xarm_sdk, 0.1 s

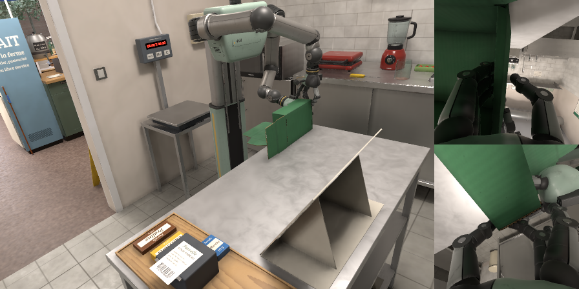R 437 138 1013, -9 3 -100, -97 20 9, 14, tips 0 -25 143, 23 78 145, 0 7 140, -23 78 145. L 433 135 945, 96 11 -24, -11 99 0, 14, tips 0 15 145, 23 -16 147, 0 -17 147, -23 -15 144. Base. Camera 1393 -991 1516, -78 45 -44, 55 83 -11
right.set_servo_cartesian([437.0, 137.9, 1013.4, 174.6, 0.8, -101.8])
right.set_gripper_position(96)
right.move_thumb(0.0, -24.8, 143.5)
right.move_index(23.0, 77.9, 145.1)
right.move_middle(0.0, 7.2, 139.9)
right.move_ring(-23.0, 77.7, 145.2)
left.set_servo_cartesian([433.0, 134.6, 945.5, -179.4, 76.1, -173.0])
left.set_gripper_position(95)
left.move_thumb(0.0, 15.1, 144.7)
left.move_index(23.0, -16.3, 146.8)
left.move_middle(0.0, -16.7, 146.6)
left.move_ring(-23.0, -14.9, 143.6)
base.move(0.0, 0.0, 0.0)

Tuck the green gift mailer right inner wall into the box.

right.set_servo_cartesian([433.6, 136.9, 1012.8, 174.3, 0.6, -101.6])
right.set_gripper_position(0)
right.move_thumb(0.0, 0.5, 134.5)
right.move_index(23.0, 78.1, 144.4)
right.move_middle(0.0, -12.1, 131.4)
right.move_ring(-23.0, 77.6, 145.2)
left.set_servo_cartesian([435.8, 135.8, 945.0, -179.9, 75.9, -173.3])
left.set_gripper_position(111)
left.move_thumb(0.0, 17.1, 144.6)
left.move_index(23.0, -17.4, 146.4)
left.move_middle(0.0, -16.9, 146.5)
left.move_ring(-23.0, -22.4, 146.7)
